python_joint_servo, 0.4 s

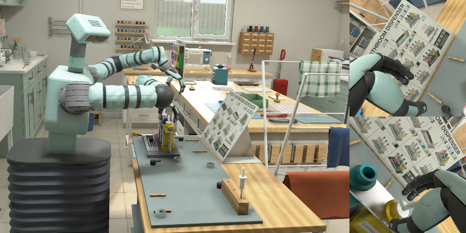R joints 97 15 -73 99 95 -128 143, 446 99 168, 8 -9 -99, 100 0 8, 42, tips 12 12 104, 20 67 105, 6 67 105. L joints 73 84 -43 114 109 -85 56, 499 259 275, 1 0 -100, -94 35 -1, 41, tips 13 -13 104, 20 -66 106, 6 -66 105. Torso joints 247. Base. Camera 156 -1682 631, 17 96 -24, 99 -17 5
right.servo_j([1.697, 0.270, -1.273, 1.726, 1.661, -2.239, 2.488])
right.gripper.move(0.042)
right.move_thumb(0.012, 0.012, 0.104)
right.move_index(0.020, 0.067, 0.105)
right.move_middle(0.006, 0.067, 0.105)
left.servo_j([1.280, 1.463, -0.753, 1.995, 1.911, -1.476, 0.970])
left.gripper.move(0.041)
left.move_thumb(0.013, -0.013, 0.104)
left.move_index(0.020, -0.066, 0.106)
left.move_middle(0.006, -0.066, 0.105)
torso.move(0.247)
base.move(0.000, 0.000, 0.000)

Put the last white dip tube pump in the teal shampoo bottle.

right.servo_j([1.715, 0.275, -1.254, 1.730, 1.698, -2.264, 2.497])
left.servo_j([1.259, 1.488, -0.741, 1.986, 1.923, -1.458, 0.930])
